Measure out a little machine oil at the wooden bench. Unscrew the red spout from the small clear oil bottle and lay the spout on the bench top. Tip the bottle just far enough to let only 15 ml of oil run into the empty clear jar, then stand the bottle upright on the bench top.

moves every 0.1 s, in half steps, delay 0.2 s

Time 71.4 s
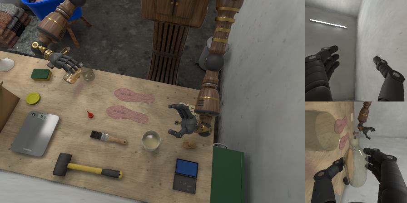C565 R412695380585516449519402501048t500466644i523526646m500531646r477531646e407661478 L533673310424435500484519403088t500554645i523448646m500449647r477448647e589677388

R503496497490498504500
R506496497488498505500
R504496499490498504500
R504496499493498504500
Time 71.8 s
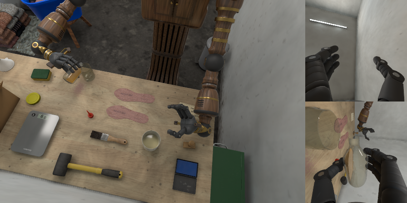C565 R412695380585515449521402507048t500466644i523526646m500531646r477531646e407661478 L532673310424436500484519403088t500554645i523448646m500449647r477448647e589677388

hold
R501498499497500500500
hold
hold
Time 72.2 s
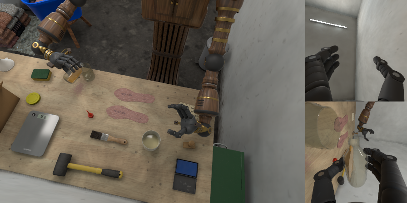C565 R412695380585515449523403511048t500466644i523526646m500531646r477531646e407661478 L532673310424435500484519403088t500554645i523448646m500449647r477448647e589677388

hold
R500498503 L501498501
L501498501
L503500500
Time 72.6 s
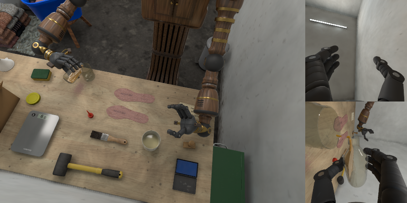C565 R412695380585514449523403512048t500466644i523526646m500531646r477531646e407662479 L532673310424435500483519403088t500554645i523448646m500449647r477448647e589677388

hold
hold
hold
hold
